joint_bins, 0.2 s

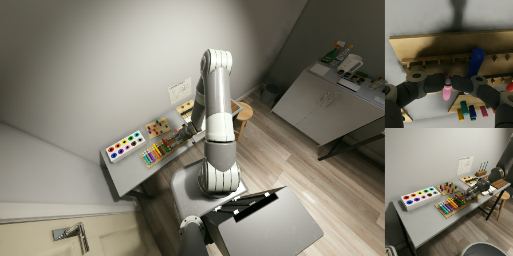R joints 23 56 13 132 -12 -29 -92, 489 7 783, 37 22 -90, -21 97 15, 7, tips 0 -17 157, 30 120 161, 0 13 159, -30 118 163. Torso joints 849. Base. Camera 3 129 1703, 48 -21 -85, -40 -92 0

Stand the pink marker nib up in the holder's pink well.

128 128 128 128 128 128 128 0 128 131 128 128 128 128 128 123 128 128 128 128 128 128 128 128
